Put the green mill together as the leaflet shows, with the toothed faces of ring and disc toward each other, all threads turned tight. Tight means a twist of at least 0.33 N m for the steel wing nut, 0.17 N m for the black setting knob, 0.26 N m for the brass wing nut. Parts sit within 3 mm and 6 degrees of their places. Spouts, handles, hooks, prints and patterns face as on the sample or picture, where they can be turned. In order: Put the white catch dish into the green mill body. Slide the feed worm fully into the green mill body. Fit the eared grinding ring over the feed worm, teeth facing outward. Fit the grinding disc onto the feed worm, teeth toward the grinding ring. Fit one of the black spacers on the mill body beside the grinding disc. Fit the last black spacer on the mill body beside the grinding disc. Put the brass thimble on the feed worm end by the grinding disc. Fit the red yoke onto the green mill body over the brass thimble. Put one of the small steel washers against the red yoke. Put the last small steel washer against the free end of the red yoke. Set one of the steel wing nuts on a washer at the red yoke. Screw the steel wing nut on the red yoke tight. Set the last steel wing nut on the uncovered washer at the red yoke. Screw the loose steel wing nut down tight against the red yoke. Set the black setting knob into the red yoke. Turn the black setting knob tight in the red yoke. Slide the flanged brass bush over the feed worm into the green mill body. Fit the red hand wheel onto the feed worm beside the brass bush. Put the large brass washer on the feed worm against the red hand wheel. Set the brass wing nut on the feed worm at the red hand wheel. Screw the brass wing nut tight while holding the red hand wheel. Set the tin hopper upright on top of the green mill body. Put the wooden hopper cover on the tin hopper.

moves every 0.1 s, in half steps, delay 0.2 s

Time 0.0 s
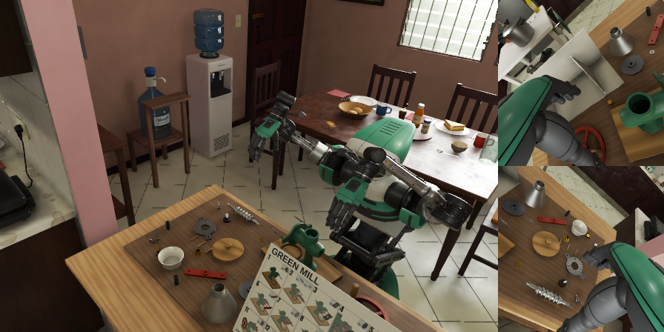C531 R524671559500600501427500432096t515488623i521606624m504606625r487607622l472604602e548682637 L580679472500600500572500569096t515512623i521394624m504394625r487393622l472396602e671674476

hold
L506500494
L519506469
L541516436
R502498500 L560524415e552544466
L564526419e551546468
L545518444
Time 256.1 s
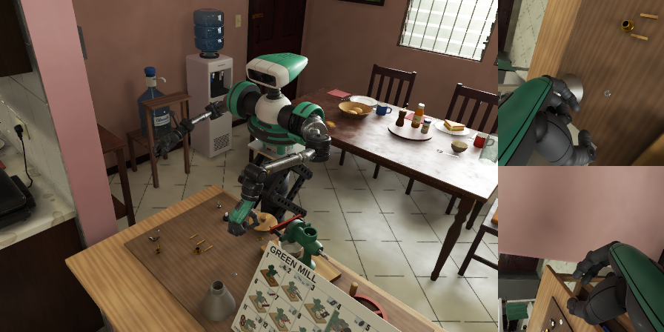C531 R401708623497504400413549505027t515526625i523567625m506568625r490540566l478539559e456707747 L506711481535593491587471541016t517475607i517431608m506457575r490460566l479461559e572660549

L491570480501474528500e522528499
L495580482501474528500
L495582484501474528500
L495578484501474528500
L495562488501480522500
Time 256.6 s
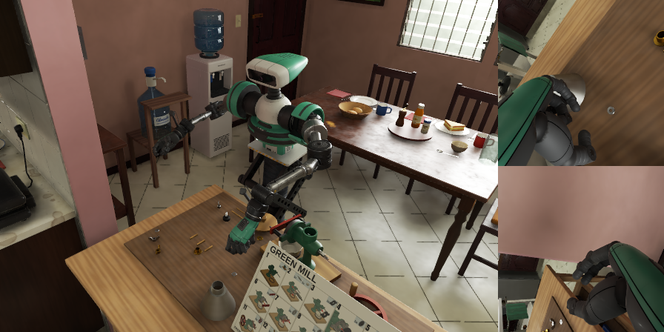C531 R401708623497504400413549505027t515526625i523567625m506568625r490540566l478539559e456707747 L503729476512599499579491560016t517475607i517431608m506457575r490460566l479461559e575668549

L498546492501486516500
L498524496498492508500
hold
hold
hold
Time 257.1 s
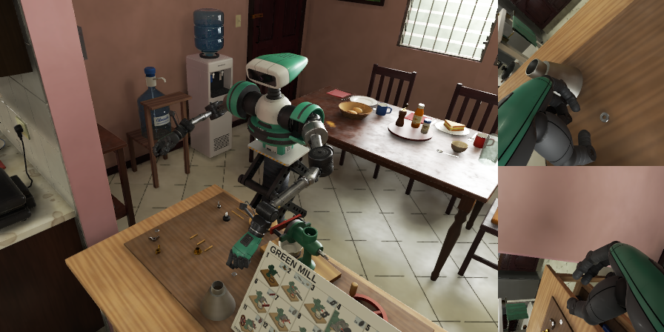C531 R401708623497504400413549505027t515526625i523567625m506568625r490540566l478539559e456707747 L502739474500600500572500569016t517475607i517431608m506457575r490460566l479461559e577674549

L492516502
L484532503
L476552503502500502500
L476558503
L484554503
L494536500
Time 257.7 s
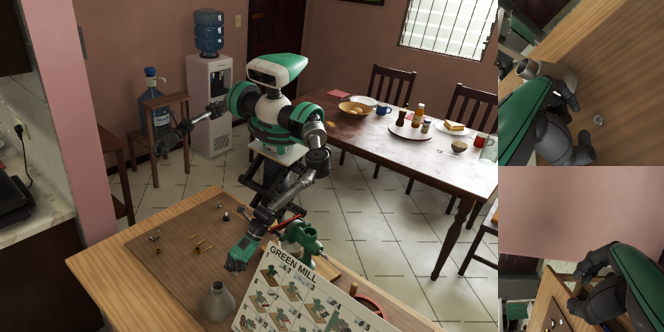C531 R401708623497504400413549505027t515526625i523567625m506568625r490540566l478539559e456707747 L498747474500600500573500569016t517475607i517431608m506457575r490460566l479461559e571679550

L500518500
hold
hold
hold
L500502500
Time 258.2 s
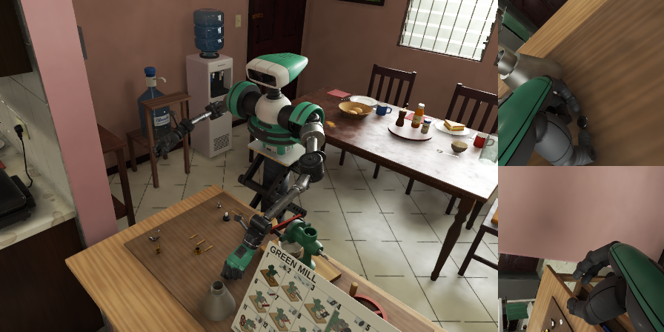C531 R401708623497504400413549505027t515526625i523567625m506568625r490540566l478539559e456707747 L497754474499600500573500569016t517475607i517431608m506457575r490460566l479461559e569682550

hold
L500502500
hold
hold
hold
hold
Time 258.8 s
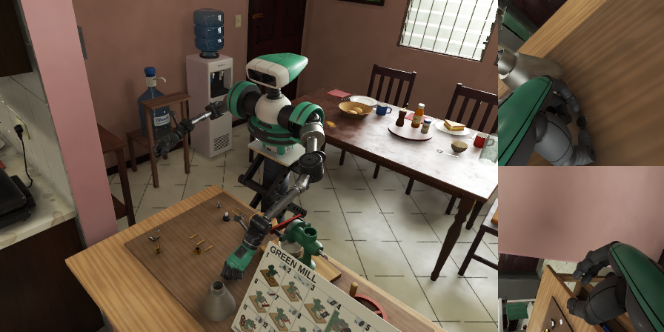C531 R401708623497504400413549505027t515526625i523567625m506568625r490540566l478539559e456707747 L497754474499600500573500569016t517475607i517431608m506457575r490460566l479461559e569682550

hold
L500502500
L500504500
hold
hold
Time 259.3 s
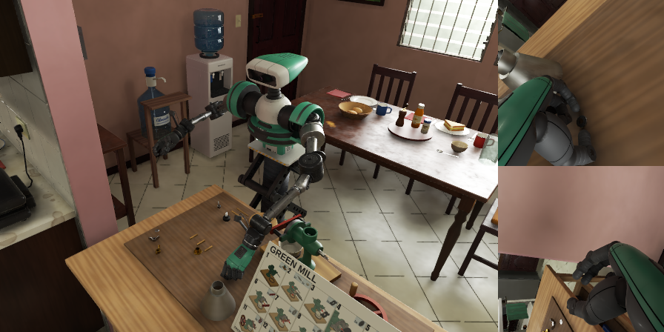C531 R401708623497504400413549505027t515526625i523567625m506568625r490540566l478539559e456707747 L497754474499600500572500569016t517475607i517432607m506457575r490460566l479461559e568682550

hold
hold
Li499499501
hold
hold
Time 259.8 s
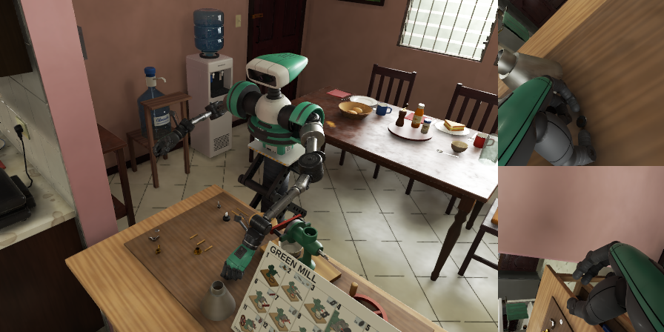C531 R401708623497504400413549505027t515526625i523567625m506568625r490540566l478539559e456707747 L497754474499600500572500569016t517475607i517432607m506457575r490460566l479461559e568682550

Lt501499500
hold
Lt501496500i500503501
Lt500495500i500505501
hold
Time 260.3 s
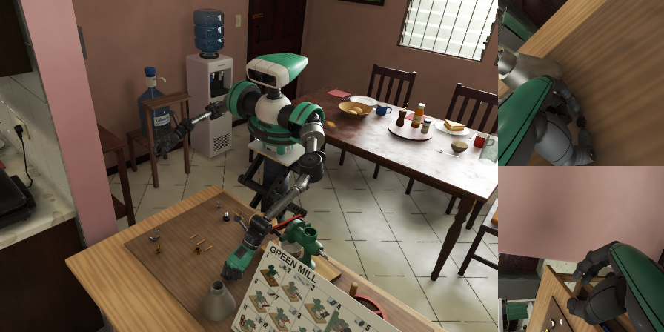C531 R401708623497504400413549505027t515526625i523567625m506568625r490540566l478539559e456707747 L497754474499600500572500569016t517475607i517432607m506457575r490460566l479461559e568682550

Li501505500
Lt500498500i501506500
hold
Lt500498500i500505500
Lt500498500i500505500
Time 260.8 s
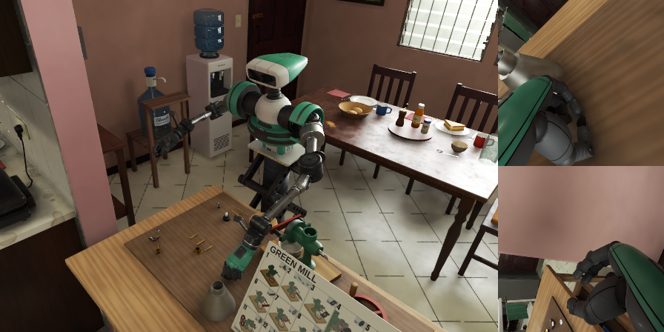C531 R400708623497504400413549505027t515526625i523567625m506568625r490540566l478539559e456707747 L497754474499600500572501569007t517469607i518438608m506457575r490460566l479461559e568682550

Lt500497500i500505500
Lt500501499i500501499
Lt501499498i501503498m500500498r500500499l500500499
Lt501497498i501504498m500500497r500500497l500500497
Lm500500497
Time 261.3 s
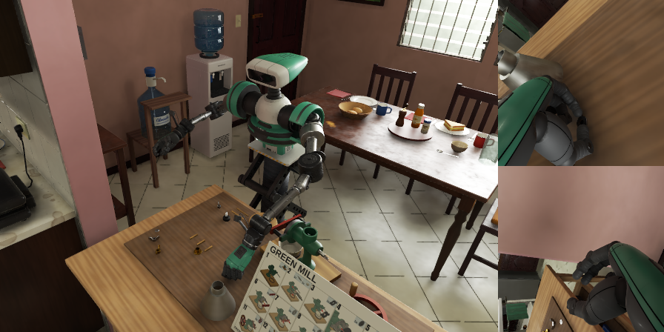C531 R400708623497504400413549505027t515526625i523567625m506568625r490540566l478539559e456707747 L497754474499600500572500569005t517468606i518440607m506457574r490460566l479461559e568682550

Lm500500497r500500497
Lm500500497r500500497l501499498
Lm500500497l501499498
Lm500500497r500500497l500499498
L502502502
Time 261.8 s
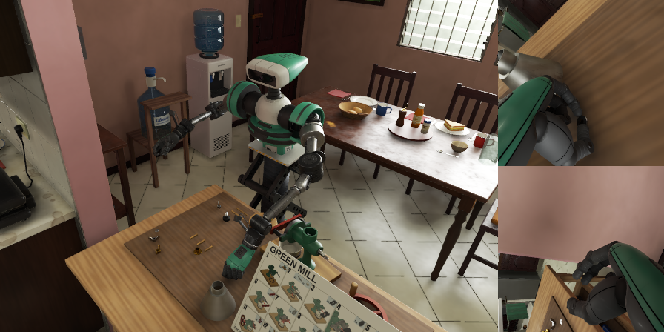C531 R401708623497504400413549505027t515526625i523567625m506568625r490540566l478539559e456707747 L497754474499600500572500569004t518468606i518440608m506457569r490460561l479460555e568682550

L502494502m500500497r500499498l500499498e502488498
L500484502
L500476500
L500474500m500499499r500499499
L500472500
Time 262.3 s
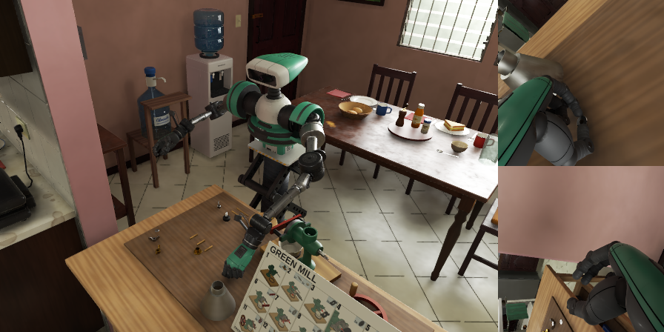C531 R401708623497504400413549505027t515526625i523567625m506568625r490540566l478539559e456707747 L497752474499600500572500569004t518468607i518440608m506457565r490459559l479459553e569679550

L500466500
L500460500
L500458500
L500472502
hold
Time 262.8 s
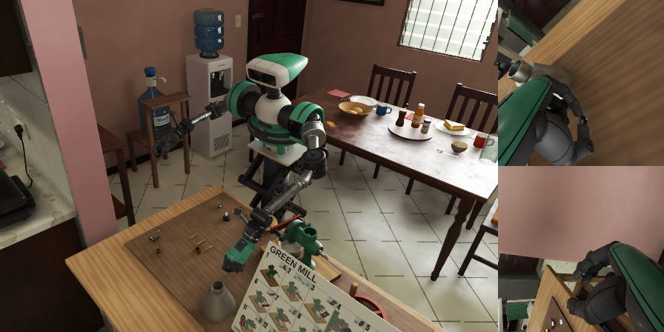C531 R401708623497504400413549505027t515526625i523567625m506568625r490540566l478539559e456707747 L497743474499600500573500569005t518468607i518440608m506456565r490458558l479459552e572675549

hold
L500500500500500498500
L504496506498506492500
L507492512497512484500
L511488516495516476500
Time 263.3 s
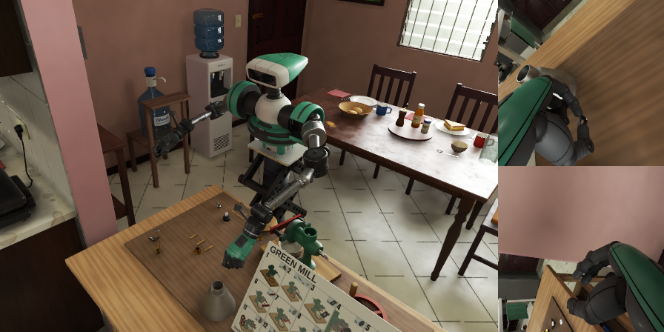C531 R401708623497504400413549505027t515526625i523567625m506568625r490540566l478539559e456707747 L497742475500600500573500569005t518468607i518440608m506456565r490458558l479459552e572675549

L511486520495520472500
L513486521495522470500
L513486523497522470500
L513486523495522470500
L513486523495522468500e492476500
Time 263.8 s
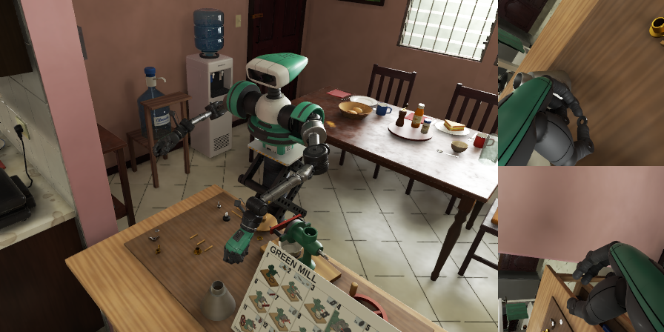C531 R400708623497504400413549505027t515526625i523567625m506568625r490540566l478539559e456707747 L501738480525597493582483555005t518468607i518440608m506456565r490458558l479459552e572670549

L513486523495522468500e490476500
L513486525495520468500
L513486523495520470500
L515488523497522470500
L515488523497522468500
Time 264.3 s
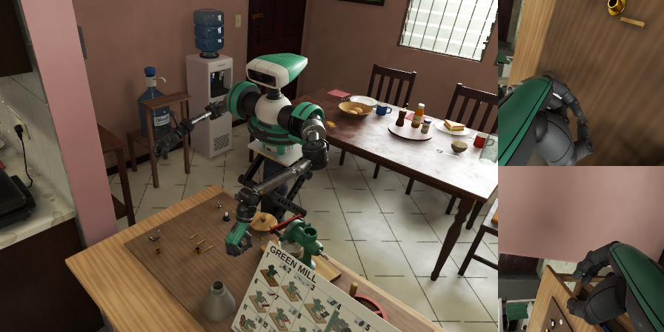C531 R400708623497504400413549505027t515526625i523567625m506568625r490540566l478539559e456707747 L505734485548586481584462540005t518468607i518440608m506456565r490458558l479459552e570665549

L515490525495522468500
L513488525495522470500
L515488523495522470500
L515488523495520470500
L515490525495520468500
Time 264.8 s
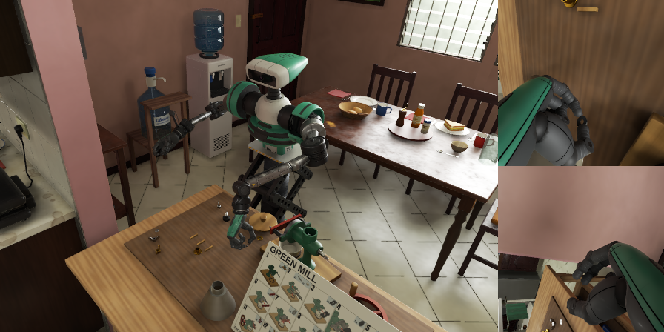C531 R400708623497504400413549505027t515526625i523567625m506568625r490540566l478539559e456707747 L510731491564569467577442526005t518468607i518440608m506456565r490458558l479459552e569662549

L515490525495522468500e490484502
L517488523495522470500e494482502
L517488523495520470500
L517490523497520468500
L517490525497522468500t499498498i501505497
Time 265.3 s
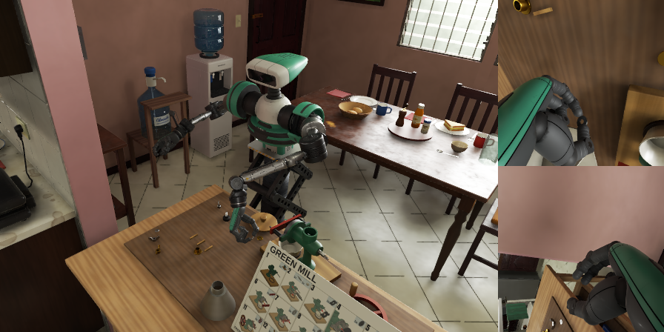C531 R400708623497504400413549505027t515526625i523567625m506568625r490540566l478539559e456707747 L514727496572548450562423516005t518468607i518440608m506456565r490458558l479459552e568658550

L517490523495522470500
L519488523495522470500
L519490523495520470500
L519490525495520470500e504506498
L519490525495520468500
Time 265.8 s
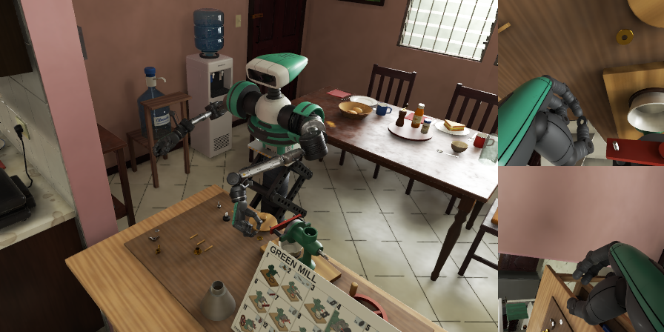C531 R400708623497504400413549505027t515526625i523567625m506568625r490540566l478539559e456707747 L518724501571528436544411509005t518468607i518440608m506456565r490458558l479459552e568656550

L519490523495522468500
L517486521495520470500
L517490521497516474500
L515492515497514480500
L508496508497508488500
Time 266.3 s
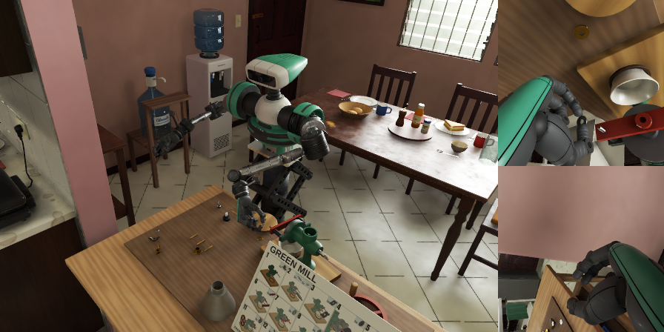C531 R401708623497504400413549505027t515526625i523567625m506568625r490540566l478539559e456707747 L523720507562505422518402508005t518468606i518440608m506456565r490458558l479459552e569655550

hold
hold
hold
L508500494
L513502487
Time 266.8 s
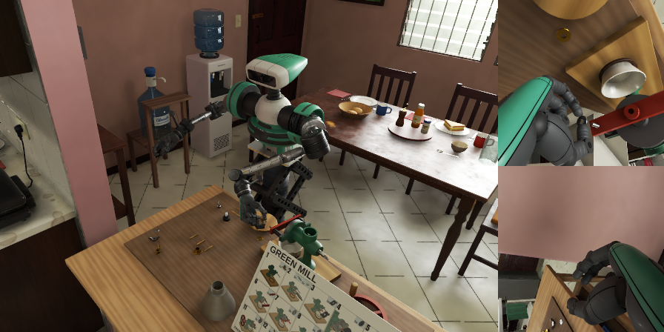C531 R400708623497504400413549505027t515526625i523567625m506568625r490540566l478539559e456707747 L524720508559501419513401508005t518468606i518440608m506456565r490458558l479459552e569655550

L517502483
L515502483500502500500
L510502490
L504500496
hold
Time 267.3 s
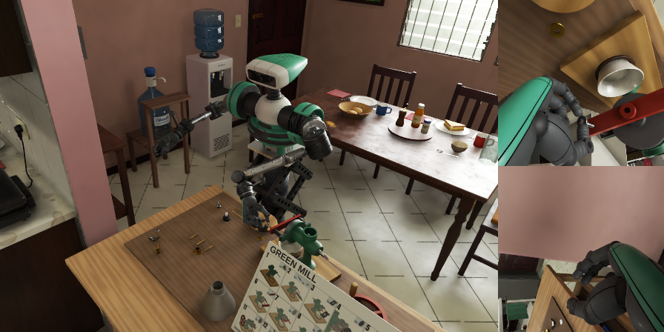C531 R401708623497504400413549505027t515526625i523567625m506568625r490540566l478539559e456707747 L527720505559501419513401508005t518468606i518440608m506456565r490458558l479459552e572655550

hold
L504498496498500498500
L506498494
L506500492
L506500494
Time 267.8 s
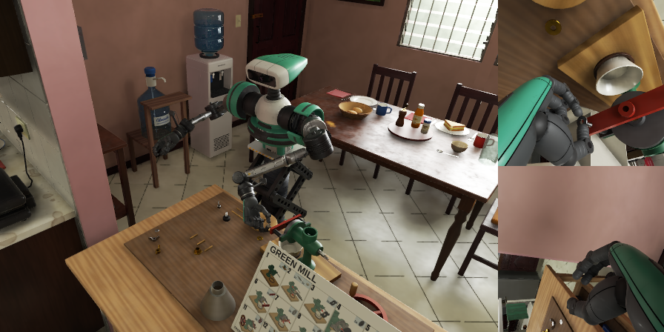C531 R400708623497504400413549505027t515526625i523567625m506568625r490540566l478539559e456707747 L528720504558500419512401509005t518468606i518440608m506456565r490458558l479459552e572656550

L504500496
hold
hold
hold
L504498496e508512498
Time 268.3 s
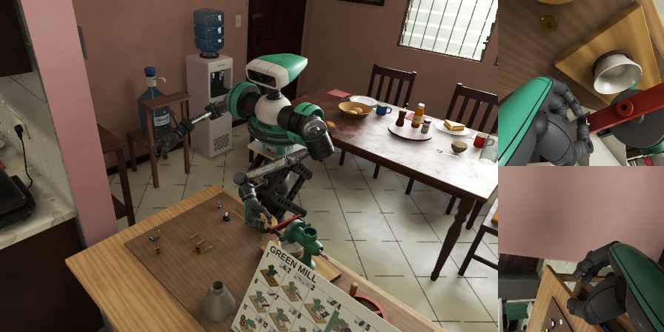C531 R401708623497504400413549505027t515526625i523567625m506568625r490540566l478539559e456707747 L529720503559500419512401509005t517468606i518440608m506456565r490458558l479459552e573656550

L508498490e518516497
L509500488e514516497
L508500490e512506499
L504500496e508504500
hold
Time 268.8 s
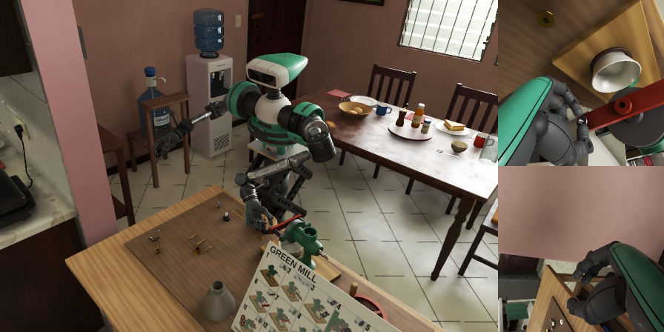C531 R401708623497504400413549505027t515526625i523567625m506568625r490540566l478539559e456707747 L530720501559500419512401509005t517468606i518440608m506456565r490458558l479459552e575658549

hold
hold
Lt500498499i501504498
Lt500499500i500501500
Lt500501500i500499500
Lt500502500i500498500
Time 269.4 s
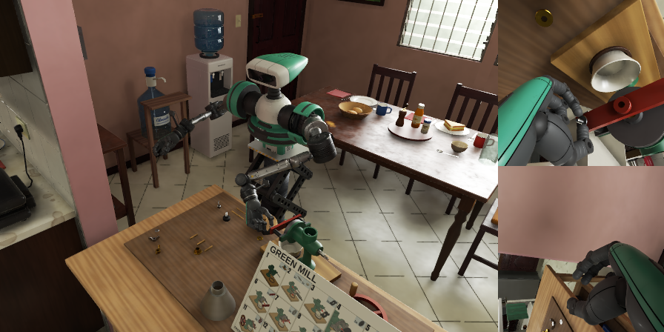C531 R401708623497504400413549505027t515526625i523567625m506568625r490540566l478539559e456707747 L530720501558500419513401509005t517468607i519440608m506456565r490458558l479459552e576659549

Lt500503500i500497500
Lt500507500i499493500m500501504r500501503l500501502
Lt499507501i498492500m500500506r500501504l500500503
Lt500505500m500500506l500500503
Lm500500505l500500503
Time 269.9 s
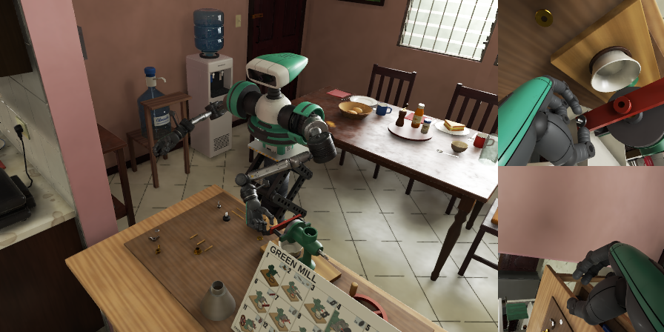C531 R401708623497504400413549505027t515526625i523567625m506568625r490540566l478539559e456707747 L530720501558500419513401509015t517474607i518433608m506456568r490459560l479459554e576659549

Lm500500504r500500502
hold
Lr500500502l500500501
Lr500500502
Ll500501501
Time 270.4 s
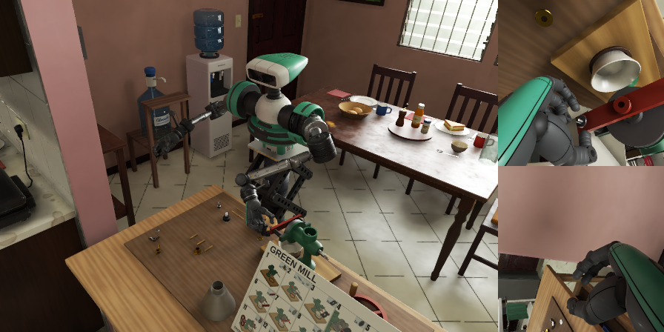C531 R401708623497504400413549505027t515526625i523567625m506568625r490540566l478539559e456707747 L530720501558500419513401509018t517476607i517430608m506456574r490459564l478459557e576659549

Lr500500502
Lr500501501
Ll501500501
Ll501500501
hold
